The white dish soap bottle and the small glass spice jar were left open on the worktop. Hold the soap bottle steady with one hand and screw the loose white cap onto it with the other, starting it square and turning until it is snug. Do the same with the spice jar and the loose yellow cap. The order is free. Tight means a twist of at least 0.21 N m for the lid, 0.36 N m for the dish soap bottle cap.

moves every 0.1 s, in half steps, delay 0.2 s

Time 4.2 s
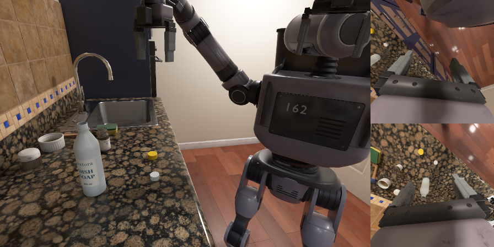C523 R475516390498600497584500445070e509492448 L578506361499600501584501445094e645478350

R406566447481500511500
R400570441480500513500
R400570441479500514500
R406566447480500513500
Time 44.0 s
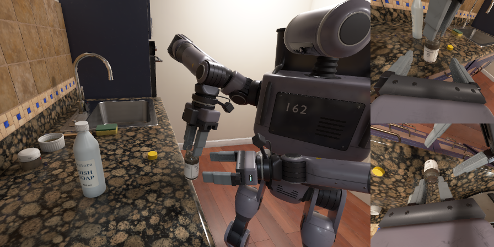C523 R505573365480597485560500420032e497507441 L517582363407520529530500595093e627552308

hold
L489502504500500500480
L477504506
L461506512
L452506512
L451508514
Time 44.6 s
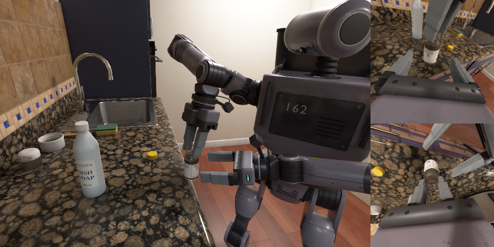C523 R505573365480597485560500420032e497507441 L514583363407520529530500595082e624553311

L456506512
L469504509
L480502504
hold
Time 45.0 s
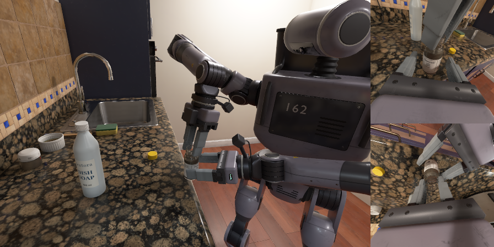C523 R505573365480597485560500420032e497507441 L504584366407520530530500595073e617555317

hold
hold
L500500500500500500460
L499500502500502500460
L499500502500502500460
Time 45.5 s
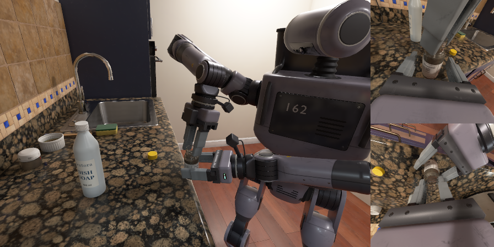C523 R505573365480597485560500420032e497507441 L503584367407520529530500595073e616555317

hold
hold
L500502500500500500460
L500500500500500500490
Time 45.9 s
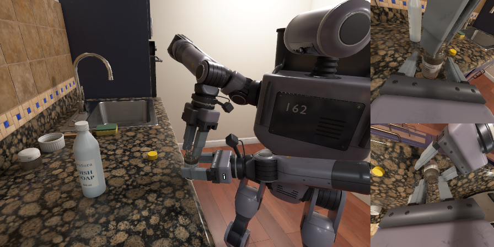C523 R505573365480597485560500420032e497507441 L502584367407520530531500595042e616555317

L500500500500500500490
L500500500500500500490
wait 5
R500500500500500500530
hold
hold
hold
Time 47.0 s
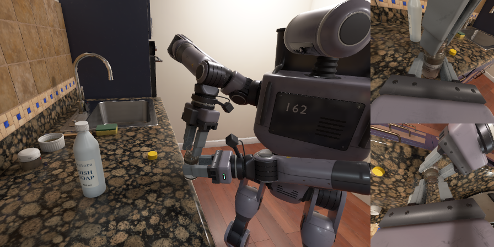C523 R505574365480597485560500420032e497507441 L502584367407520530531500595042e616555317

hold
hold
R502490501
R504474504
R500460518503490499500
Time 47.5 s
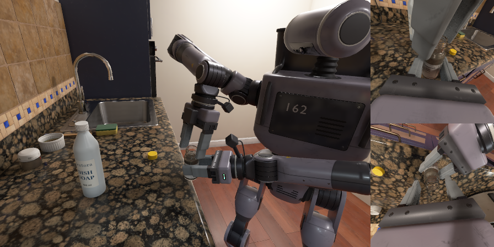C523 R505573365480597485560500420062e497507441 L502585367407520530531500595042e616555317

R486454538505470498500
R462464559508446497500
R438486579510424494500e477578591
R428510587512412495500e478596590
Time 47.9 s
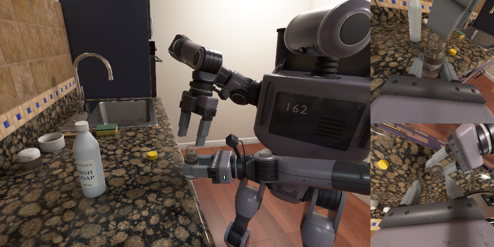C523 R502564372484598485575502434062e496510451 L502584367407520530531500595042e616555317

R429530585511410496500
R434546579511408501500
R437562574513406506500
R438574570513404509500
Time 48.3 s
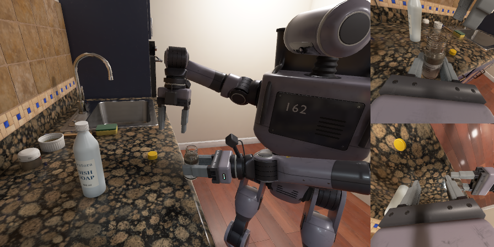C523 R488569390498599486600502493062e493529468 L502584367407520530531500595042e616555317

R442584567514404507500
R446586565514408507500
R452580556512420504500
R463562544510438503500
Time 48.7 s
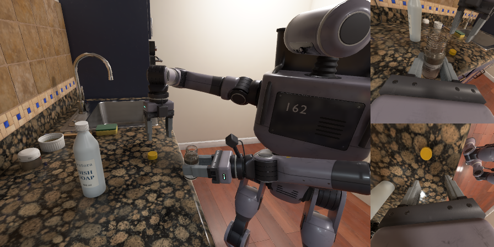C523 R476586405500600495581503559062e495543476 L502584367407520530531500595042e616555317

R475540528506458501500
R486522515504476502500
hold
hold
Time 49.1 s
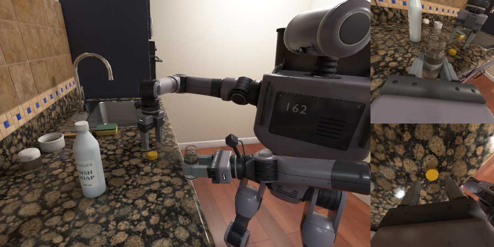C523 R470596411500600500556500583062e496548478 L502584367407520530531500595042e616555317

hold
hold
R500514500
R501530498
R501542498
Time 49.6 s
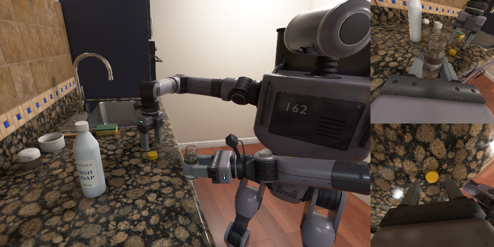C523 R470596412500600500556500583062e496548478 L502584367407520530531500595042e616555317

R498542499
R498534499
R500524500
R500512500
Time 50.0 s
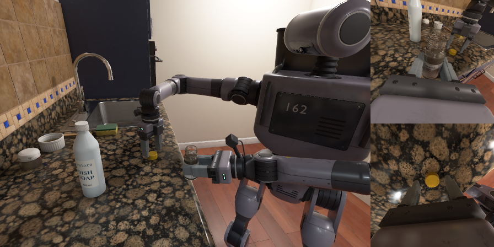C523 R469605411500600500556500583062e496548478 L502584367407520530531500595042e616555317

hold
hold
R500500500500500500460
R500500500500500500460
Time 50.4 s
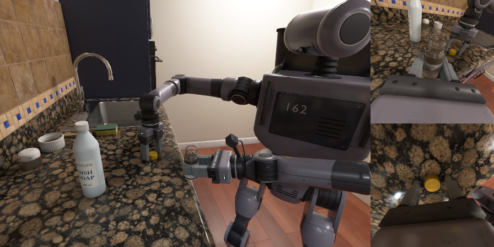C523 R469607411500600500556500583062e496548478 L502584367407520530531500595042e616555317

R500502500500500500460
hold
hold
R500498500500500500461
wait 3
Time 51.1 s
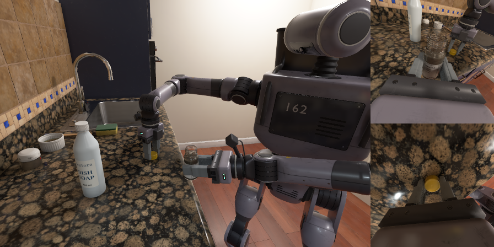C523 R469607411500600500556500583038e496548478 L502584367407520530531500595042e616555317

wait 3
R500482500
R504462497500496500500
R513438487500482500500
R523424471500464500500
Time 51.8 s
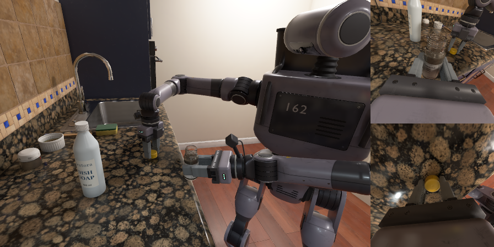C523 R470603411500600500555500584038e496548478 L502584367407520530531500595042e616555317

R540416451500438500500
R554418435500418500500e482428451
R561420427500410500500e485424441
R562422426500408500500e490424435
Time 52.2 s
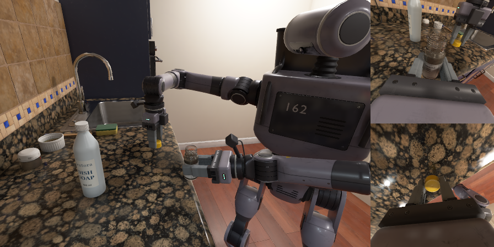C523 R477586402499600500516500599038e493537472 L502584367407520530531500595042e616556317

R559422427498406499500e497424434
R558428428498406499500e503430432
R554436431500408500500e504442433
R553446435500414500500
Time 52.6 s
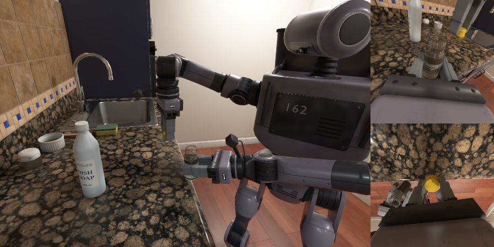C523 R490570386500600500450500587038e492521458 L502584367407520530531500595042e616555317

R554460431498424499500
R557474430498436499500
R549498442500450500500
R534520459500464500500
